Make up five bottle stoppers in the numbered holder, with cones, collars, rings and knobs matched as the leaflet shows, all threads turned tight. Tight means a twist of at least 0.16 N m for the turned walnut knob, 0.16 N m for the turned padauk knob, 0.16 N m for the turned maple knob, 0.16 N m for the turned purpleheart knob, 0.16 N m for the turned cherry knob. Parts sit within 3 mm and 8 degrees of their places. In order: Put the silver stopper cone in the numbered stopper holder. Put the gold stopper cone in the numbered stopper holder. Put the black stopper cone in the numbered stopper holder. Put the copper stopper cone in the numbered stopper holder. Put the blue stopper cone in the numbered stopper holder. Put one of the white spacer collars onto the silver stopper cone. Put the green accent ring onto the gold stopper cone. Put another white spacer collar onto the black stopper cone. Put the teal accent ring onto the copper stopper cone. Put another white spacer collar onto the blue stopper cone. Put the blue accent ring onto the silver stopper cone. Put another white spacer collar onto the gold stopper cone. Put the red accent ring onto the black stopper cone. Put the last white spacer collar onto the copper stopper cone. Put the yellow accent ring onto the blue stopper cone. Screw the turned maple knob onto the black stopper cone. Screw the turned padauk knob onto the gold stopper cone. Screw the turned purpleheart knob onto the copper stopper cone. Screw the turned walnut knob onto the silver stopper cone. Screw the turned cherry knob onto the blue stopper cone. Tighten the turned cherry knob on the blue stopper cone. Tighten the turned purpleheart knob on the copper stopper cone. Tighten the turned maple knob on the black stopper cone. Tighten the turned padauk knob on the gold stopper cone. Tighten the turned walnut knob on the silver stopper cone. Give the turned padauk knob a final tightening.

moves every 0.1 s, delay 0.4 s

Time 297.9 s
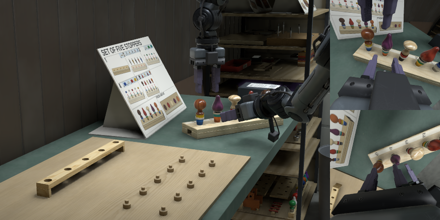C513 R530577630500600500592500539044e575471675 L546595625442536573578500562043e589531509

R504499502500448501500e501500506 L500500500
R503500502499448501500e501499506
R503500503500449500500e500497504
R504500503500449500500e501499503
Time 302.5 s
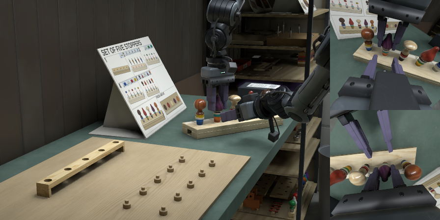C513 R538592635500600500411500455033e575471675 L546595625442536573578500562043e589532509

R499502500500555500500
R499502500500555500500
R499502500501554500500
R499502500501554500500
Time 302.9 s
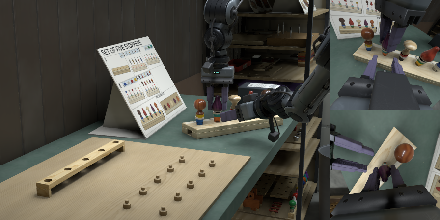C513 R538592635501600500407501536033e577479680 L546595625442536573578500562043e589532509

R499502500500555500500
R499503500500555501500
R499503500500555500500
R499502501500554500500
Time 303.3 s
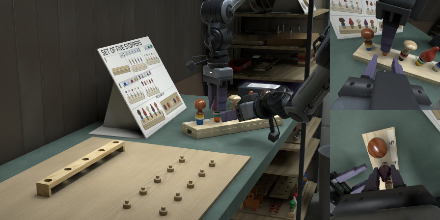C513 R538592635501600500463500593033e579486683 L546595625442536573578500562043e589532509

R500502500500554500500e505512502
R500503500500555500500
R500503500500555500500e502506500
R500503501500555500500e501502501
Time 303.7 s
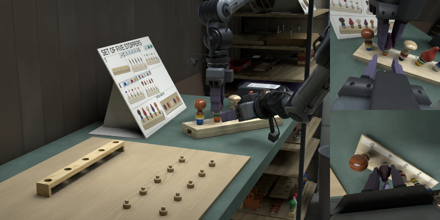C513 R538592635501600500544500590033e582493685 L546595625442536573578500562043e589532509

R500502501500554500500e500501500
R500502501500555500500e501503500
R500502500500555500500e501503500
R500502500500554500500e499500499
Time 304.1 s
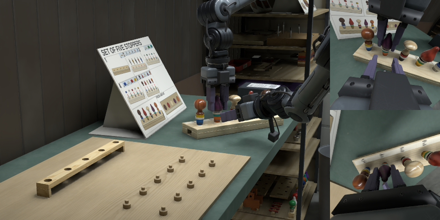C513 R538592635500600500596500528033e583497685 L546595625442536573578500562043e589532509

R500502500500554500500e500502499
R500502501500555500511e500501500
R500502501500555500500e500501500
R500502500501551500500e500500499
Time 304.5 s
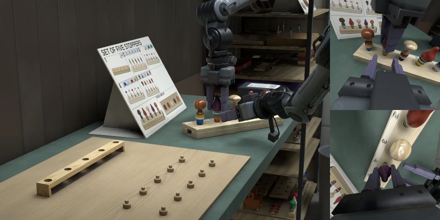C513 R538592635501600500585499448033e584497685 L546595625442536573578500562043e589531509

R500502500501531500500
R500502500500507500500
R500501500499479500500
R500500500500457501500e495487500
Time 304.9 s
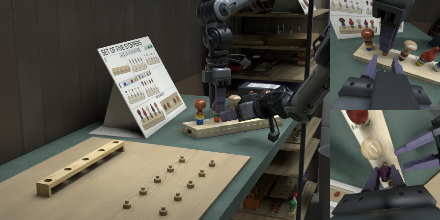C513 R538592635501600499520499402033e584497685 L546595625442536573578500562043e589531509

R500499500500447501500
R500499499500446500500
R500500500500446500500
R500500500500446500500
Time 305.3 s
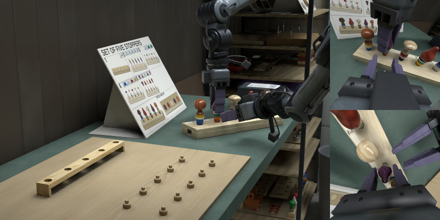C513 R538593635501600500526499403044e583497685 L546595625442536573578500562043e589531509

R500500500500446500500
R500500500499446500500
R500499500499446500500
R500499500500447500500
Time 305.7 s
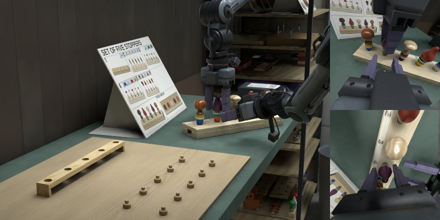C513 R538592635500600500589500454044e581491684 L546595625442536573578500562043e589531509

R500500500500446500500
R500500500500446500500e496482493
R500499500500446501500
R500499500499447501500
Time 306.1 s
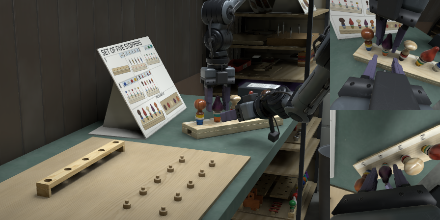C513 R538592635500600499594500534044e579485683 L546595625442536573578500562043e589531509

R500500500499446500500
R500500500500446500500e498495495
R500499500500446500500e500501500
R500500501500447500500e500500500
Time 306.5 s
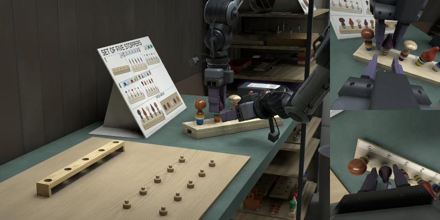C513 R538592635500600500538500593044e577478680 L546595625442536573578500562043e589532509

R499500501500447500500e500499499
R500500499499446500500e500499500
R500500499499446500500e500499500
R500500500500446501500e500499500
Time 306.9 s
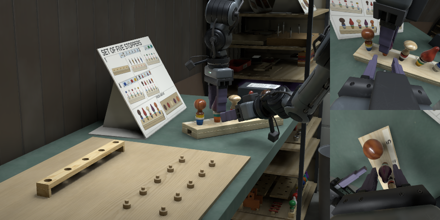C513 R538592635501600500457500590044e576475678 L546595625442536573578500562043e589531509

R500499500500446501500e501502503
R500500500500446500500
R500500501500446500500e497492493
R500499499500446500460
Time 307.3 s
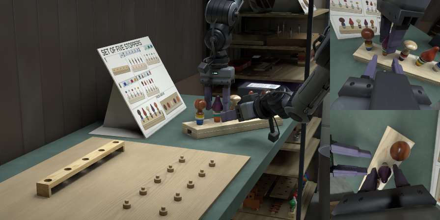C513 R538592635500600500405500530044e576475678 L546595625442536573578500562043e589532509

R500500500500446500460
R500500500500450500460
R500499500500470500500
R500499500500490500462
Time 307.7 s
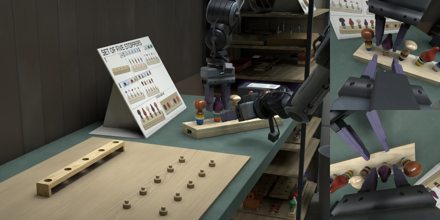C513 R538592635500600500414500450044e576473676 L546595625442536573578500562043e589531509

R500500500
hold
hold
hold
